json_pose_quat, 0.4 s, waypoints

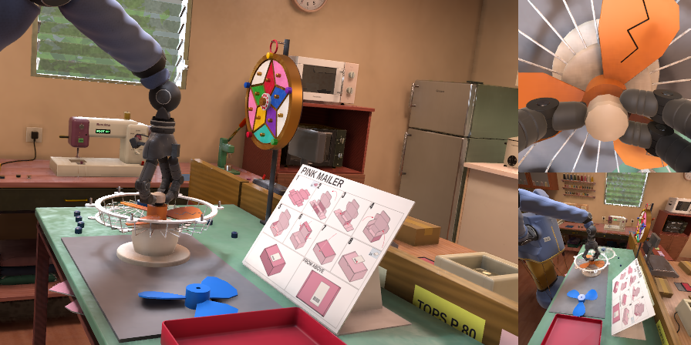R 684 -97 1005, 0 0 -100, 56 83 0, 24, tips 0 -25 158, 15 22 159, -15 22 159. Base. Camera 639 -1498 1333, 20 97 -16, 98 -19 10
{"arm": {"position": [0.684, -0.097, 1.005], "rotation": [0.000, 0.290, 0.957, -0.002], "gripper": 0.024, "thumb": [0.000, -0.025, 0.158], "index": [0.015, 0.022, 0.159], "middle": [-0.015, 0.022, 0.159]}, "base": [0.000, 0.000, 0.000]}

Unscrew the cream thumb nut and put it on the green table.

{"arm": {"position": [0.686, -0.098, 1.004], "rotation": [0.001, -0.097, 0.995, -0.001], "gripper": 0.010, "thumb": [0.000, -0.009, 0.150], "index": [0.015, 0.007, 0.153], "middle": [-0.015, 0.009, 0.153]}, "base": [-0.001, 0.001, 0.000]}
